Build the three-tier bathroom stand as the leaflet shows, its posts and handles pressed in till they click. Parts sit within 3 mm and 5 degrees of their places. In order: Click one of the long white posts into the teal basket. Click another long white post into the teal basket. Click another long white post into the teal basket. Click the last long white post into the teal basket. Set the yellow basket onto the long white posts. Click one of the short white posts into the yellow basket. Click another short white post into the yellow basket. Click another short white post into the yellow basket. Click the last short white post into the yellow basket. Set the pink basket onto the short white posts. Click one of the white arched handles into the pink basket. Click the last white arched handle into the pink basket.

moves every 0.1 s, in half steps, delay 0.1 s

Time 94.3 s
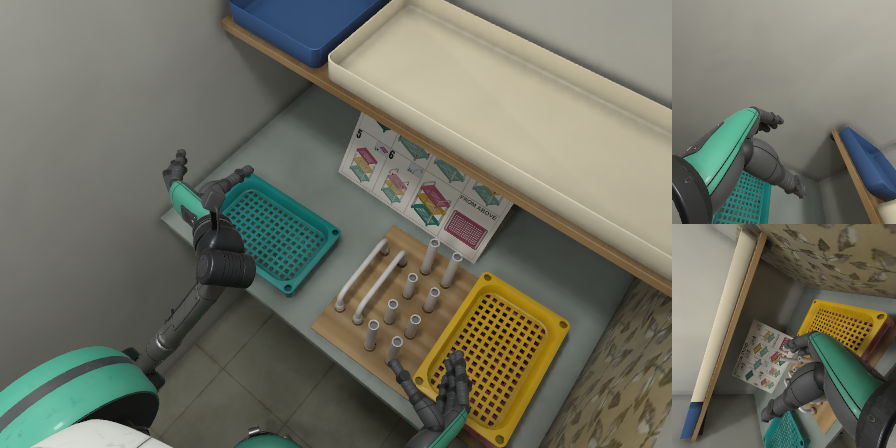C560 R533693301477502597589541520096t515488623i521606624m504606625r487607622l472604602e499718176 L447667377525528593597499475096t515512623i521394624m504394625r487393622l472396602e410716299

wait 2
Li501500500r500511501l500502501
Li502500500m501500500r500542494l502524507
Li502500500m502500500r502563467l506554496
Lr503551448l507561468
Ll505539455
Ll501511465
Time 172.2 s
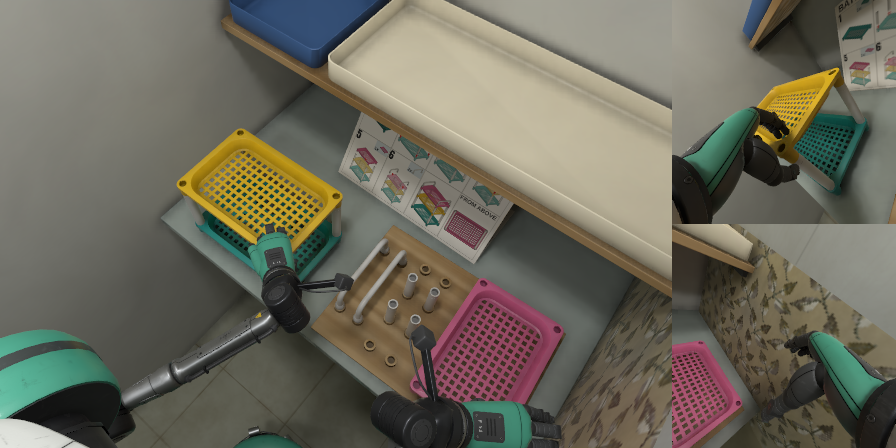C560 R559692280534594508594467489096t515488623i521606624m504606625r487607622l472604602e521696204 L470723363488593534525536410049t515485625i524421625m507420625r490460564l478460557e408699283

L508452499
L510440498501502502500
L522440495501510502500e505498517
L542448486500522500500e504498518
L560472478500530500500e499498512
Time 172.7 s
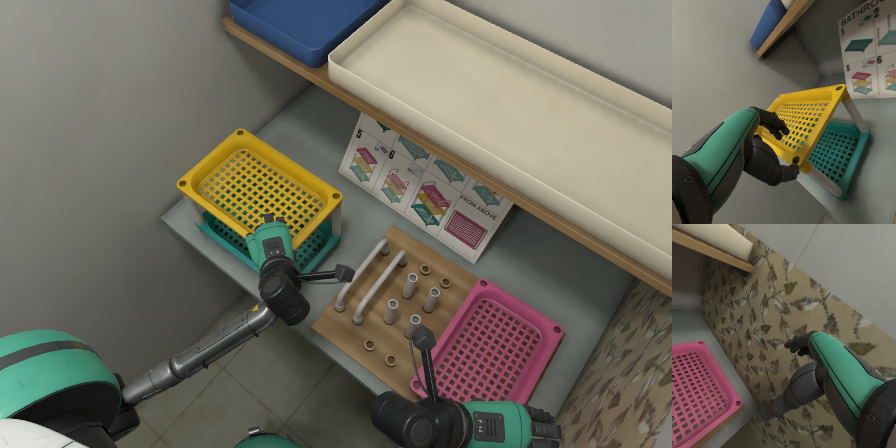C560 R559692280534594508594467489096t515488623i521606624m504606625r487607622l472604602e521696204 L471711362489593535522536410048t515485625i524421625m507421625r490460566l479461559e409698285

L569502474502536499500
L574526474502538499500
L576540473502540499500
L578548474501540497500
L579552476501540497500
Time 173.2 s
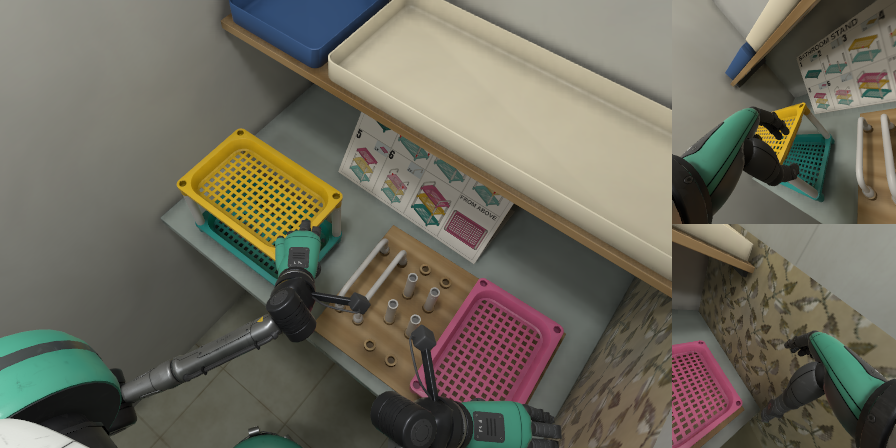C560 R559692280534594508594467489096t515488623i521606624m504606625r487607622l472604602e521696204 L486711357500593537497537407048t515485625i524421625m507421625r490460566l479461559e408698287

L578552479501540497500
L578552479500540500500
L578552479499540498500e507494525
L575548482497538499500e509494531
L572544486498538501500
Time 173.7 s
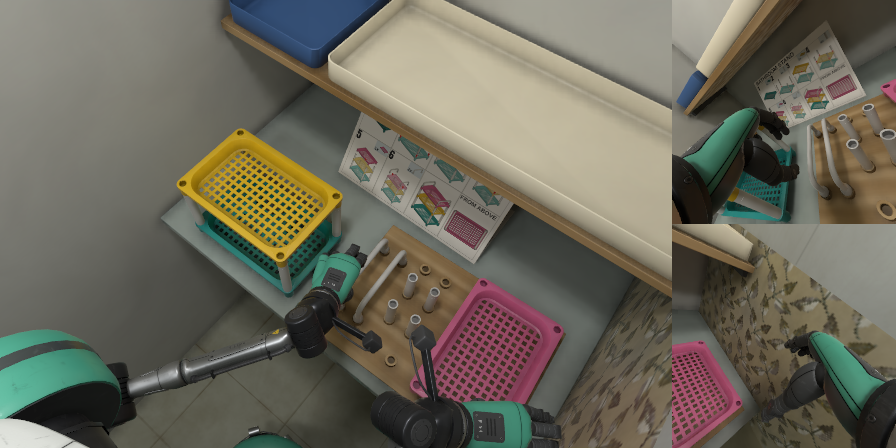C560 R559692280534594508594467489096t515488623i521606624m504606625r487607622l472604602e521696204 L507724350515592535463538415048t515485625i524421625m507421625r490460566l479461559e409697290

L571542487496540502500
L566544486496540502500
L561546489496536502500
L549546492496528502500
L531544495498516501500
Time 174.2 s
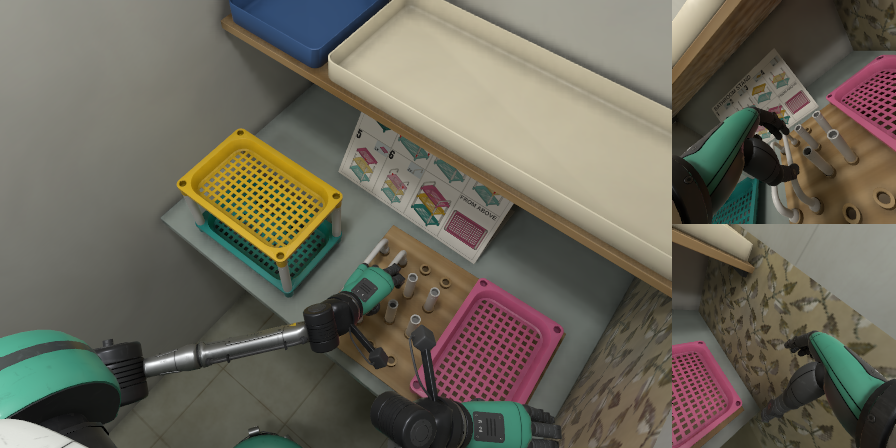C560 R559692280534594508594467489096t515488623i521606624m504606625r487607622l472604602e521696204 L523736346524594526436535432048t515485625i524421625m507421625r490460566l479461559e414695298

L514534498
hold
hold
L507502501
hold
hold
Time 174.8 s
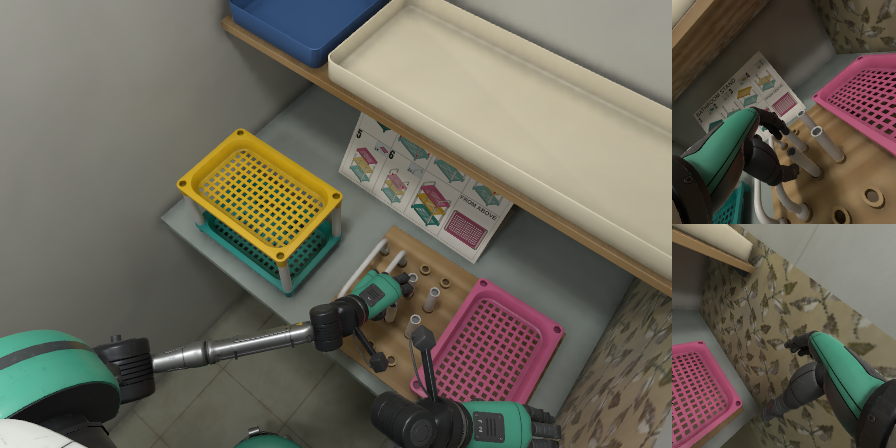C560 R559692280534594508594467489096t515488623i521606624m504606625r487607622l472604602e521696204 L526742346525594524432535436048t515485625i524421625m507421625r490460566l479461559e416695299

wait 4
L506504499
hold
hold
L507502501
hold
L507504501t500498500i500503500m500503500
L509518500t500495500i500505500m500505500
L509534500i500505500m500505500
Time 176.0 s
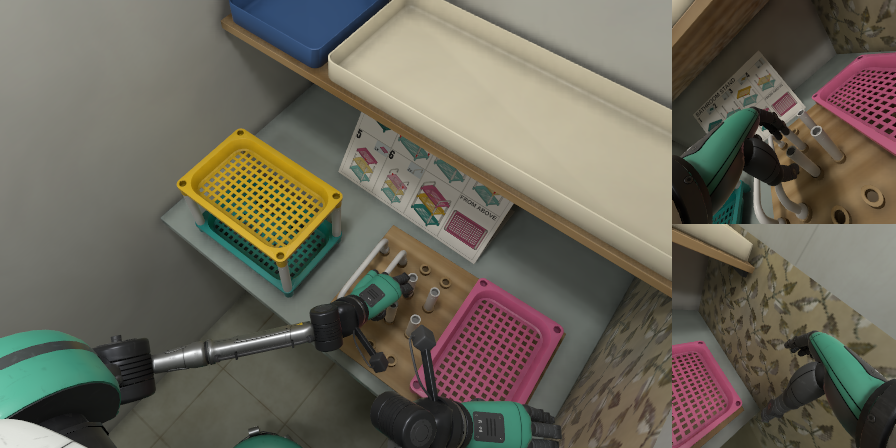C560 R559692280534594508594467489096t515488623i521606624m504606625r487607622l472604602e521696204 L526742346525594524432535436046t515484625i524423625m507423625r490460566l479461559e416695299

L509542500t500495500i500505500m500505500
L506540499t500496500i500505500m500505500
L506526499t500496500i500505500m500505500
Lt500496500i500505500m500505500
Lt500495500i500505500m500505500
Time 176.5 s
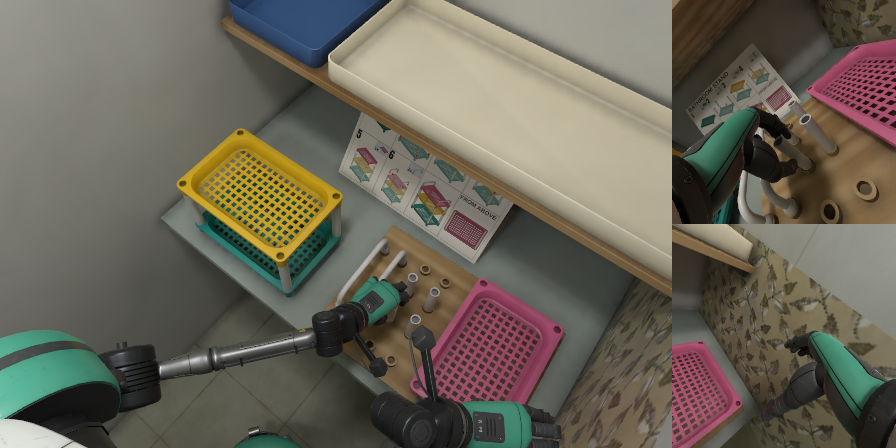C560 R559692279534594508594467489096t515488623i521606624m504606625r487607622l472604602e521696204 L527750346525594524432535436032t515477625i524430625m507430625r490460566l479461559e418696297

Lt500495500i500505500m500505500
Lt500495500i500505500m500505500
Lt500495500i500505500m500505500
Lt500495500i500505500m500505500
Lt499500500i500505500m500501500
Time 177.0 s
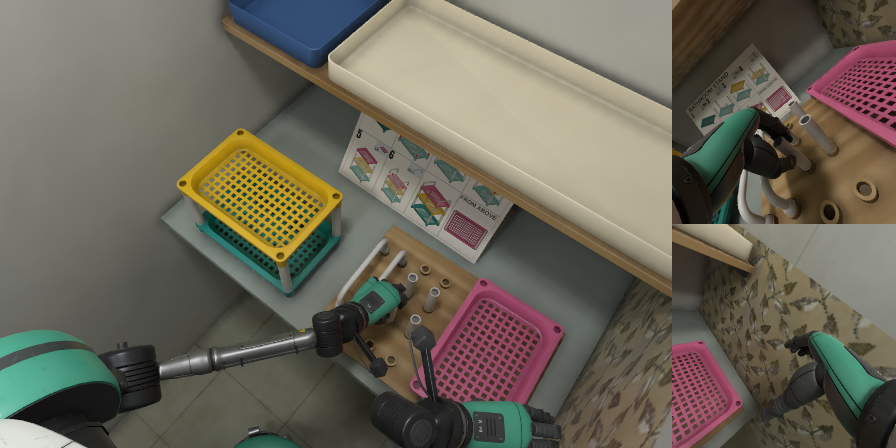C560 R559692279534594508594467489096t515488623i521606624m504606625r487607622l472604602e521696204 L527750346525594524432535436018t515471625i524438625m507438626r490460566l479461559e418696297

Lt500495499i499502500m500502499
Lt501488496i499503498m499505497r500499498l500500499
Lt502482494i498506497m499508496r500500497l500500497
Lt501481494i499508497m499508496l501500497
L507494501t501483495m500508497r500500497
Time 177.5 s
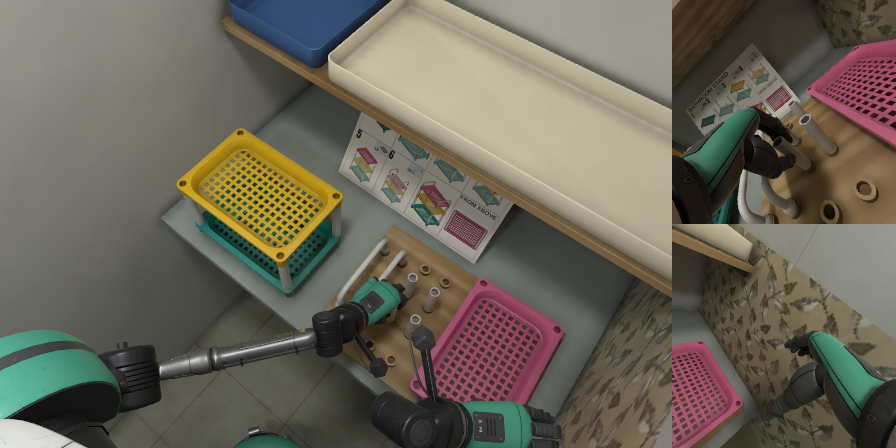C560 R559692279534594508594467489096t515488623i521606624m504606625r487607622l472604602e521696204 L527750346525594524432535436014t516468624i523439625m506439625r491460564l479461557e418696297

L507488501r500500497l501499498
Ll500500498
Lr499500497l500500498
Ll500500498
L507502501500500500500r500499497l500499498
hold
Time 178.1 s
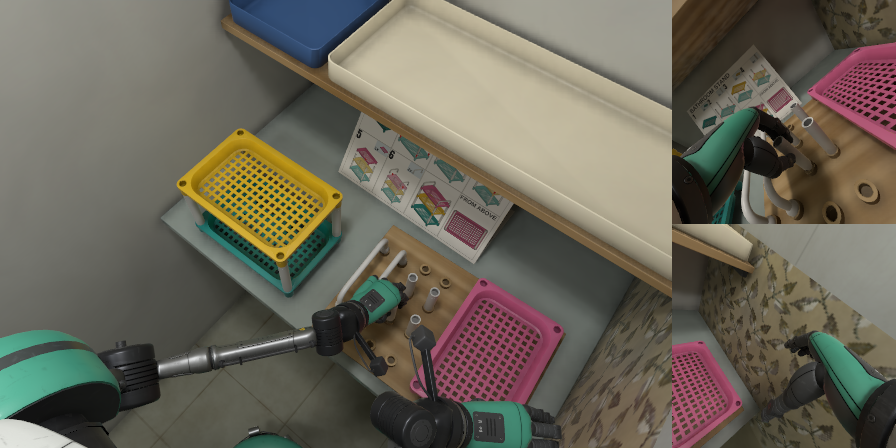C560 R559692279534594508594467489096t515488623i521606624m504606625r487607622l472604602e521696204 L527749346525594524432535436014t516468624i524440625m506439625r490460559l479460553e418696297

hold
L505486502i498508497r499499499l500499499
L505468502e489494516
L506450504500498500500e489492520
L508436509501496502500r500499499l500499499
L505420522499492503500
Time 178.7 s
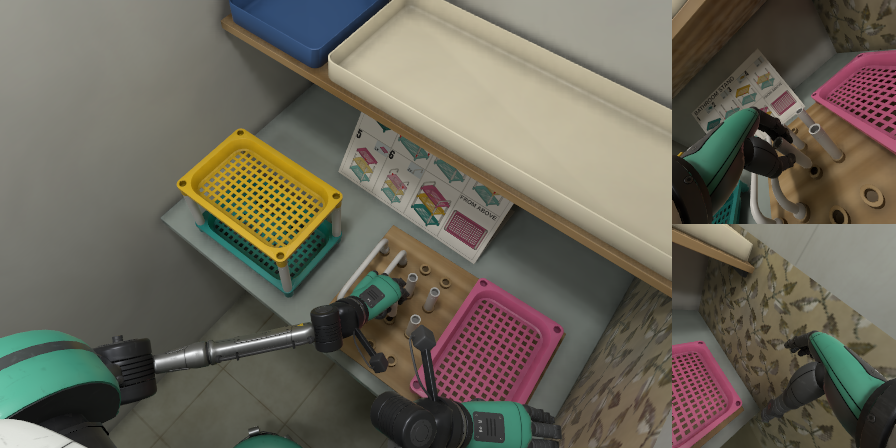C560 R559692279534594508594467489096t515488623i521606624m504606625r487607622l472604602e521696204 L527742346526594524432535436014t516468624i524440625m506440625r490459557l478459552e416695299

L501412537499488503500
L493412549499488503500
L484418559499490503500
L476426565498492501500
L470432570
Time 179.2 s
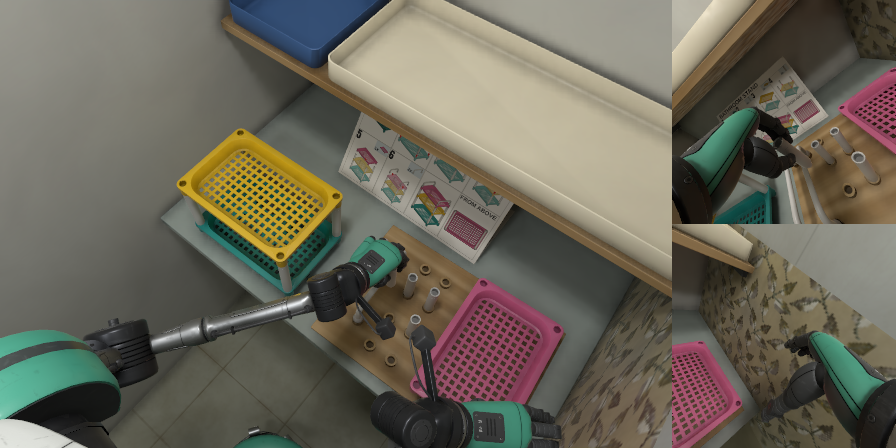C560 R559692280534594508594467489096t515488623i521606624m504606625r487607622l472604602e521696204 L524721356523594526438534430014t516469624i524440625m506440625r490458556l478458551e416692306

L466436572499498503500e474468546
L461442576501498502500e471466548
L459446577
L455452576t500483494r500499500
L456452578
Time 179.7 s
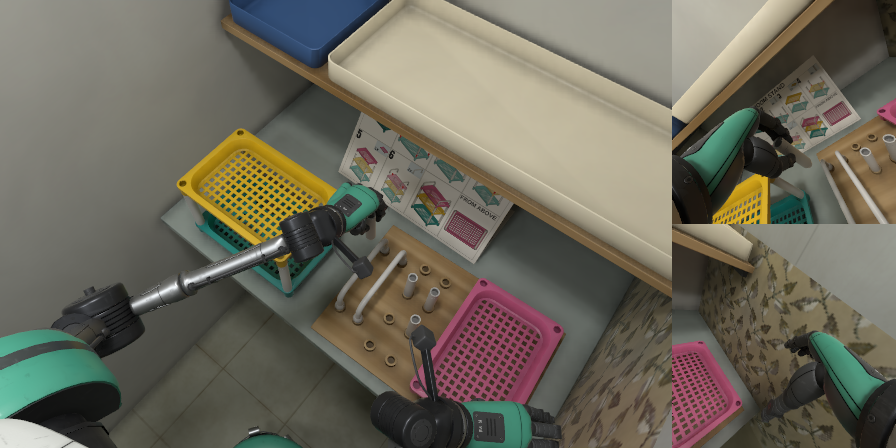C560 R559692280534594508594467489096t515488623i521606624m504606625r487607622l472604602e521696204 L514705373522594526440534428014t516469624i524440625m506440625r490458556l478458551e409684317

L455458581
L457470578
L464484568
L480506544
L495524518
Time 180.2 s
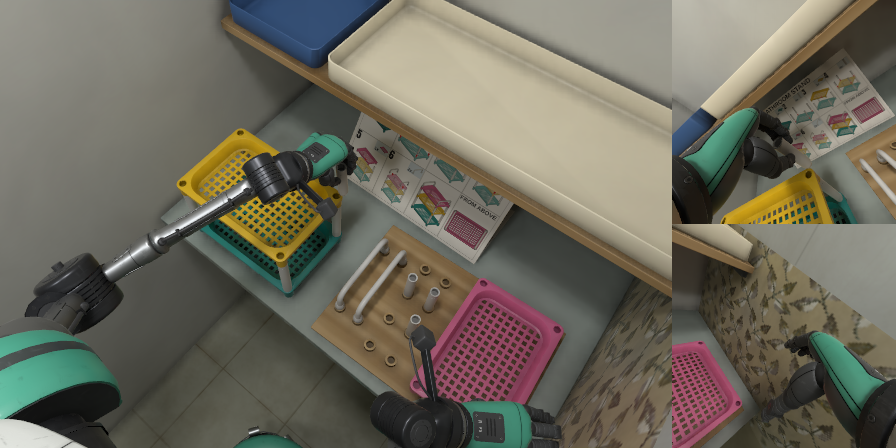C560 R559692279534594508594467489096t515488623i521606624m504606625r487607622l472604602e521696204 L499695394522594526440534428014t515468624i524440625m506440625r490457556l478458551e402676325

L506522504
L509510500
hold
hold
hold
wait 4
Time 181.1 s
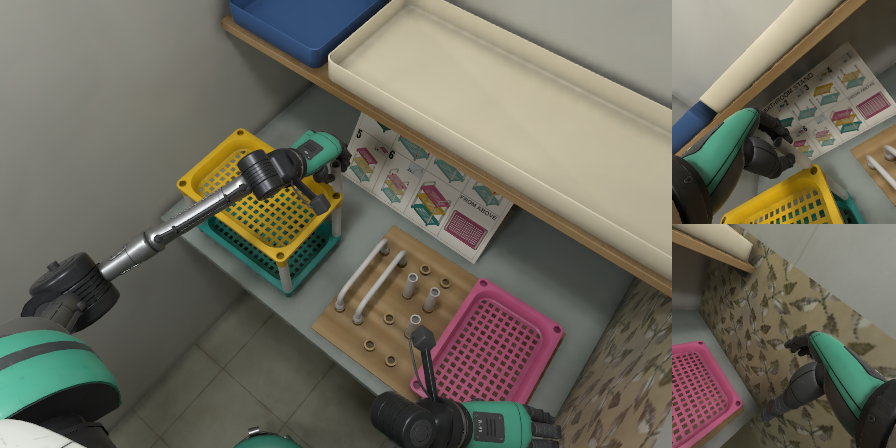C560 R559692279534594508594467489096t515488623i521606624m504606625r487607622l472604602e521696204 L497698396522594526440534428014t515468624i524440625m506440625r490457556l478458551e401676324

L511500500
hold
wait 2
L512502501497500503500
L511504500
L511506500496500506500
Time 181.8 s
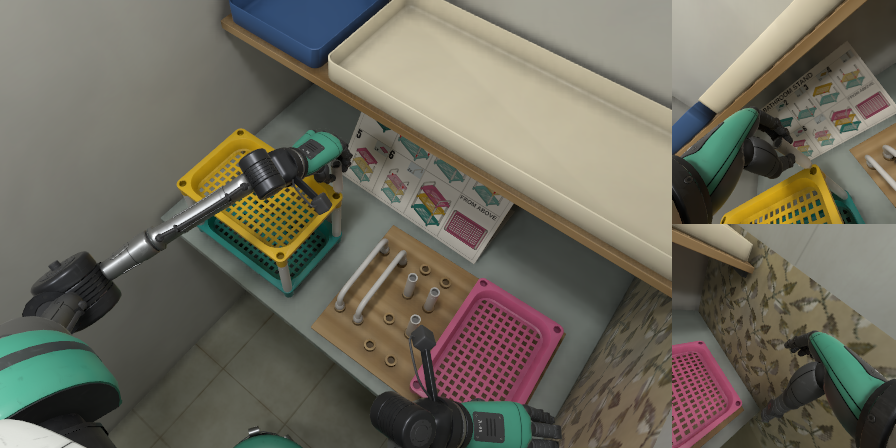C560 R559692279534594508594467489096t515488623i521606624m504606625r487607622l472604602e521696204 L498697396521594525439533428014t515468624i524440625m506440625r490457556l478458551e402676324

L510508498495500509500
L511504500495500509500
L511504500
L509508500499500503500
L509512500
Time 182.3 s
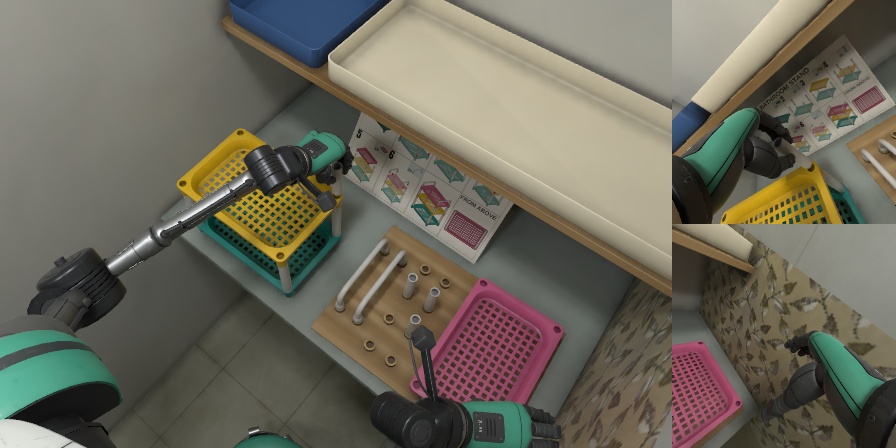C560 R559692279534594508594467489096t515488623i521606624m504606625r487607622l472604602e521696204 L498699396517596522438528427014t515468624i524440625m506440625r490457556l478458551e404675326

L509516500
L509520500
L509522500
L509520500
L509512500
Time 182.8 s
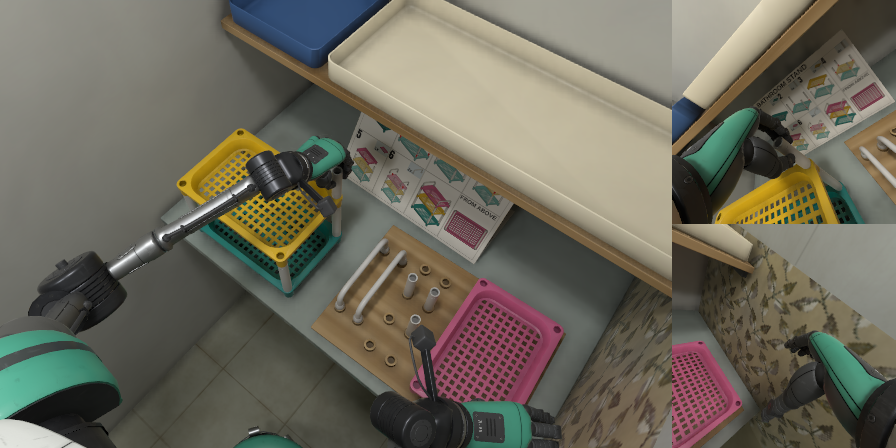C560 R559692279534594508594467489096t515488623i521606624m504606625r487607622l472604602e521696204 L498702396516596522438528427014t515468624i524440625m506440625r490457556l478458551e404676325

hold
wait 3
L509512500t501478492i498510497m500510496
L509518500t501477491m499511495
L509524500499500503500
L506530499i498511496
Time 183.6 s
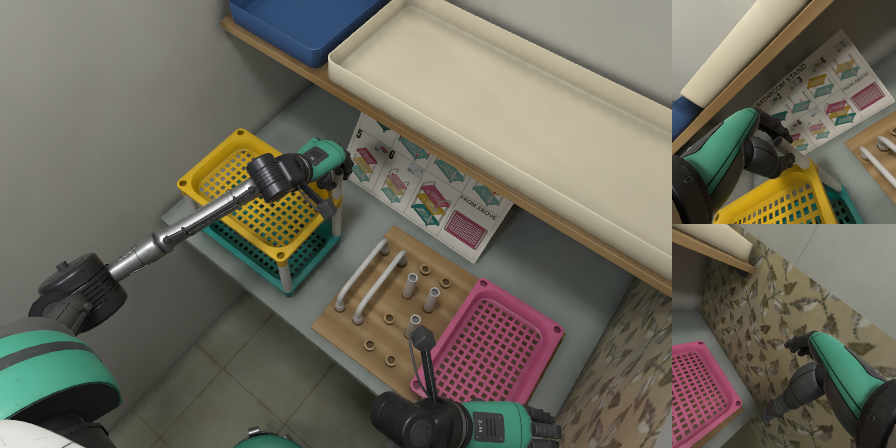C560 R559692279534594508594467489096t515488623i521606624m504606625r487607622l472604602e521696204 L498704396517596523438529427013t515468624i523440625m506439625r490457556l478458551e404677324

L506528499
Lt502480493i498512495m500513494
L506516499t503479493i498512496m500513495
L506506499
L506498499
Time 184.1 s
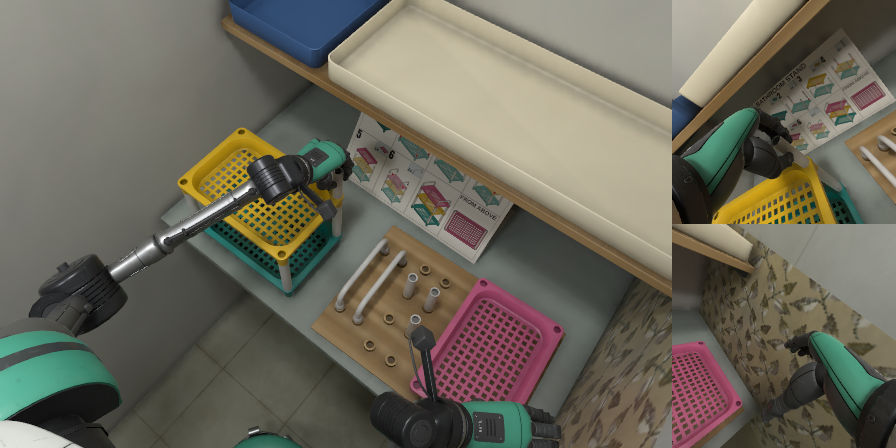C560 R559692279534594508594467489096t515488623i521606624m504606625r487607622l472604602e521696204 L498704396517596523438529427012t514466623i523439625m505438625r490457556l478458551e404677324

L509492500
L509490500
Lt503477491i499510496m501511495
L509498500
hold
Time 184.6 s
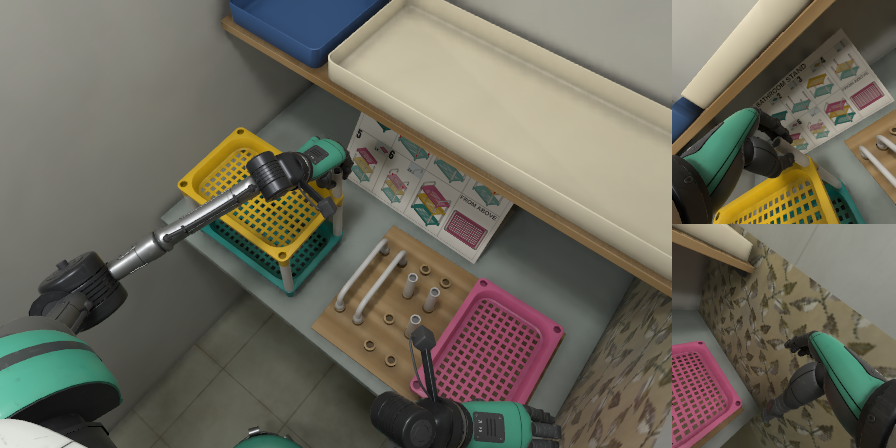C560 R559692279534594508594467489096t515488623i521606624m504606625r487607622l472604602e521696204 L498703395516596522438527427012t514467624i523440625m505439625r490457556l478458551e404676325

hold
hold
L509506500t501488497i499505499m500506498
L509510500t499500500i500501500m500501500
Lt500501500i500499500m500499500
Lt500501500i500499500m500499500
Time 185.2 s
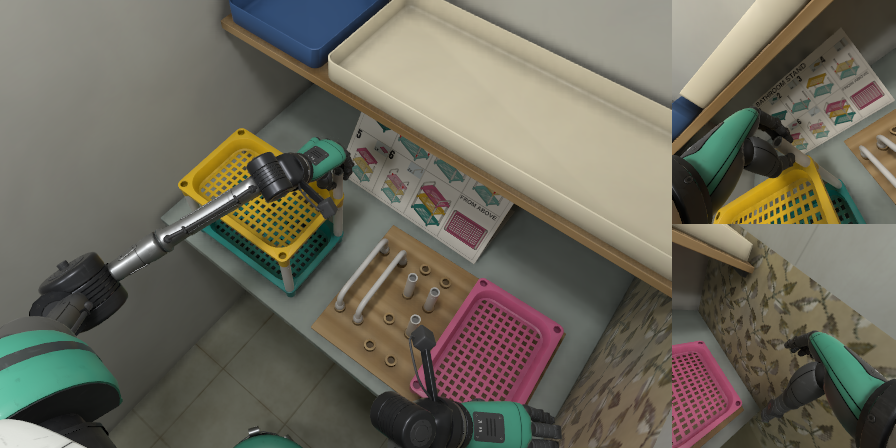C560 R559692279534594508594467489096t515488623i521606624m504606625r487607622l472604602e521696204 L498704396516596522438527427015t515468624i524439626m507438626r490457556l478458551e404676325

Lt500501499i500498499m500498499
L509498500t500502500i500497500m500497500
L509484500t500509500i500491500m500491500r500501502l501502502
L509466500t500514500i499486500m500487500r500502506l500501503
L516460491t500513500i499487500m500488500r500501505l501502506
L528468479500504500500r500501503l500500504
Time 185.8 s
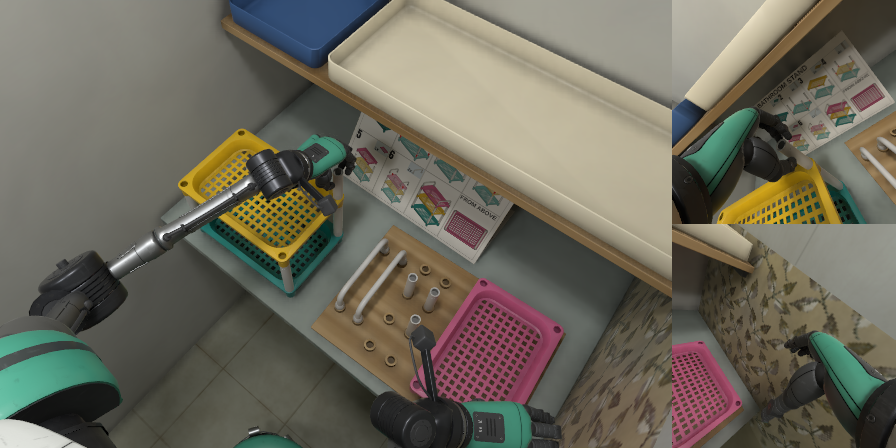C560 R559692279534594508594467489096t515488623i521606624m504606625r487607622l472604602e521696204 L498700395516596522438528427033t515477624i524429625m507428626r490458559l478459553e404676325

L550498459502508499500r500500502l500500502
L567530443502510499500r500500502l500500502
L574554435502512499500r500500502
L573562437501514497500r500500502e525524478
L569572444501514497500r500500502l500500501
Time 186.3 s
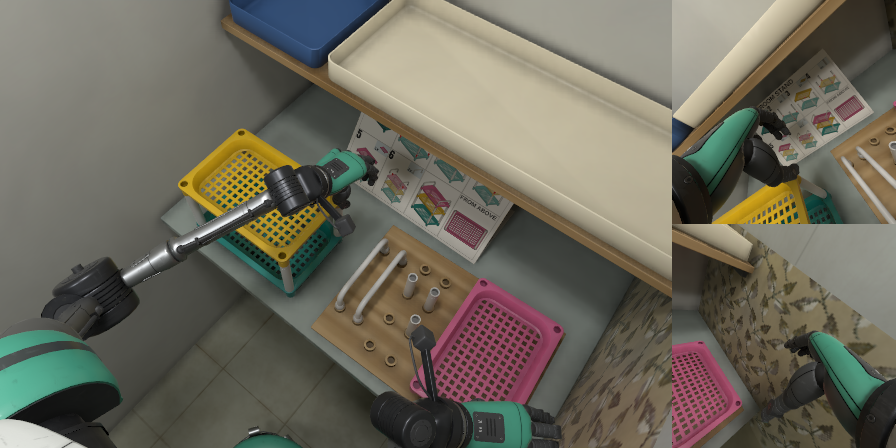C560 R559692279534594508594467489096t515488623i521606624m504606625r487607622l472604602e521696204 L509702384519596522433529431048t515485624i524421625m507421626r490459563l478460558e409679323

L569576448503514497500
L568578451503514497500r500501501
L566578451501514497500r500501501l501501501
L566578451500514496500
L563578450500514496500
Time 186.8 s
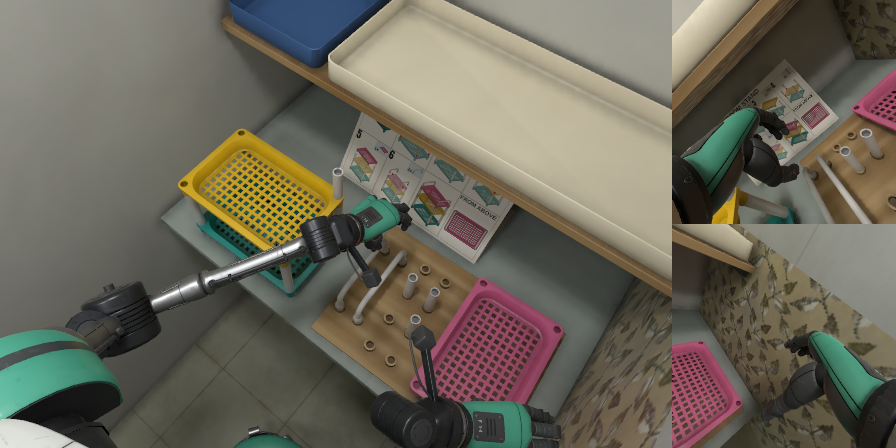C560 R559692280534594508594467489096t515488623i521606624m504606625r487607622l472604602e521696204 L524718372524595521427532440049t515485624i524421625m507421626r490459565l478460559e418685316

L557576455501512497500
L549570463502510499500
L532558477502508499500
L516544491
L506526499
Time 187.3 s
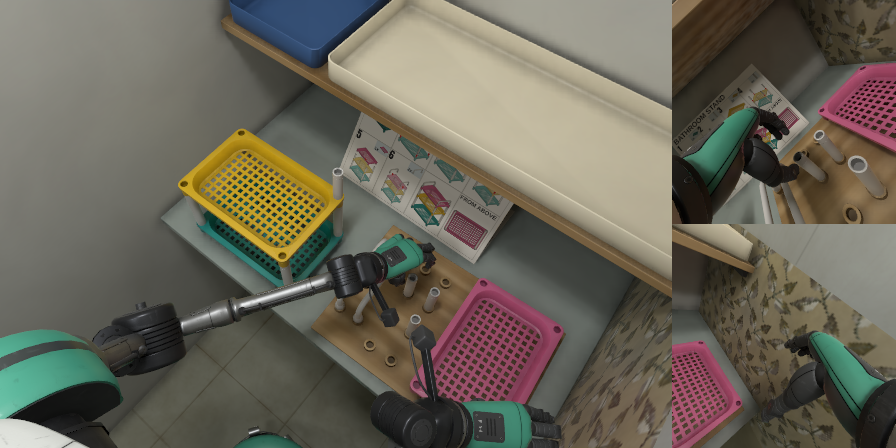C560 R559692280534594508594467489096t515488623i521606624m504606625r487607622l472604602e521696204 L538738361529594519421534449049t515485624i524421625m507421626r490460566l479461560e427689310

hold
hold
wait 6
L504504500
hold
hold
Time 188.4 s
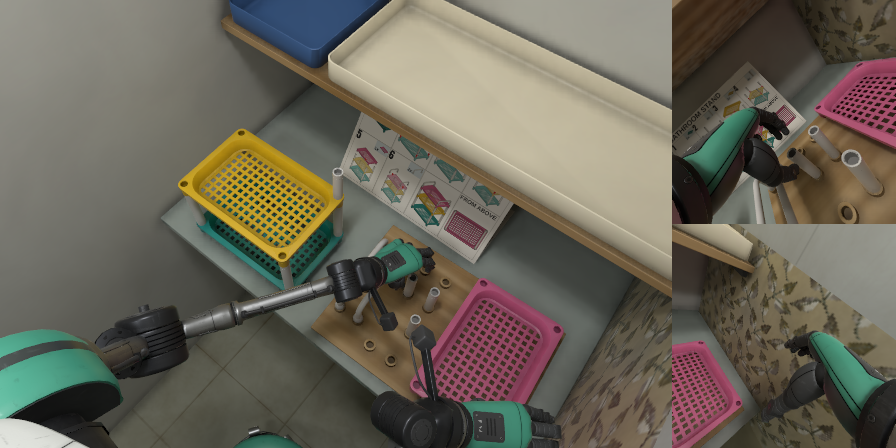C560 R559692280534594508594467489096t515488623i521606624m504606625r487607622l472604602e521696204 L538741360529594519421535449049t515485624i524421625m507421626r490460566l479461560e428689309

hold
L504514500t500495500i500505500m500506500
L504526500
L504534500i500505500m500506500
L505534502t500496500i500505500m500506500
L505532502i500505500m500506500
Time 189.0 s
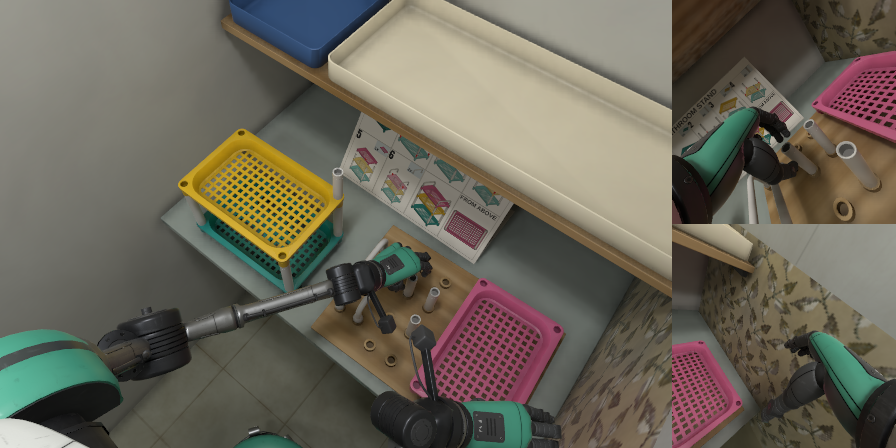C560 R559692280534594508594467489096t515488623i521606624m504606625r487607622l472604602e521696204 L538746361529594519421535449038t515480624i524427625m506428626r490460566l479461560e429689309

L506528499t500496500i500505500m500506500
L506518499t500496500i500505500m500506500
Lt500496500i500505500m500506500
Lt500496500i500505500m500506500
Lt500496500i500505500m500506500
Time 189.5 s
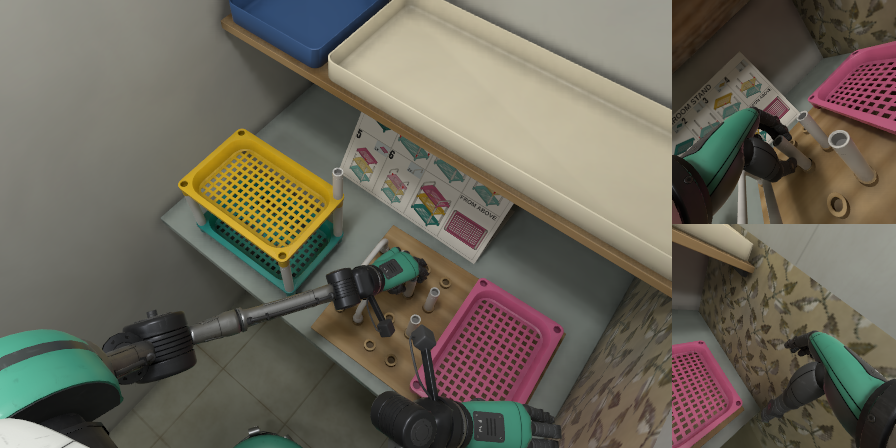C560 R559692280534594508594467489096t515488623i521606624m504606625r487607622l472604602e521696204 L538751361529594519421535449024t515475624i524435625m506437626r490460566l479461560e431690307

Lt500496500i500505500m500506500
Lt500496500i500505500m500506500
Lt499500500i500506500m500501499
Lt500498500i500501500m500503499
Lt500490497i499503498m499505497r500500499l500500499
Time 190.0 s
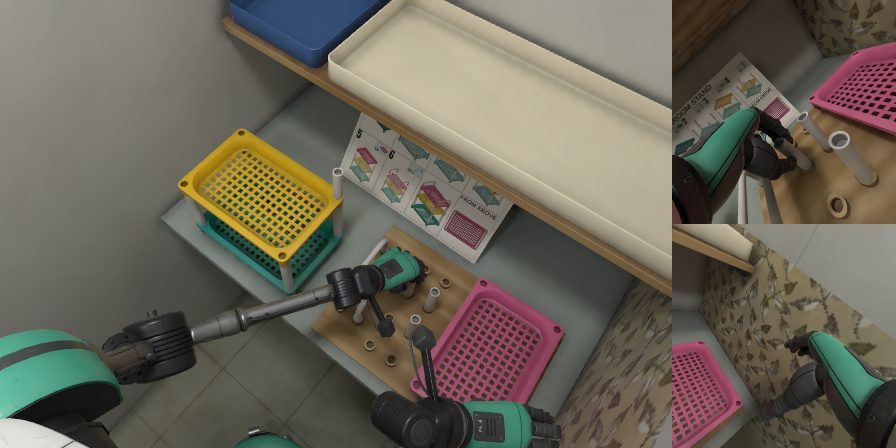C560 R559692280534594508594467489096t515488623i521606624m504606625r487607622l472604602e521696204 L538751361529594519421535449017t515473625i524441626m507442626r490460566l479461560e431690307

L504502500t502483496i499504498m499508497r500500497l500500497
L504496500t502483495i499506497m499508496l501500497
L506490499i499507498r500500497
L507492501m500509496r500500497l501499497
Lt501488497i499506498m500507497
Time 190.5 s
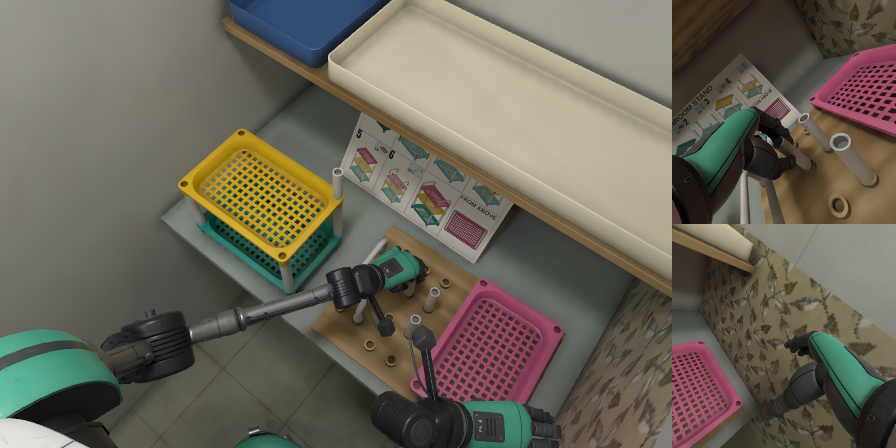C560 R559692280534594508594467489096t515488623i521606624m504606625r487607622l472604602e521696204 L538750361529594519421535449014t515471624i524441625m506443626r490460563l479461557e431690308

Lr500500497l500500498
L506500499500500500500r500500497l500500498
Ll500500498
hold
Lr500499498l500499499
hold
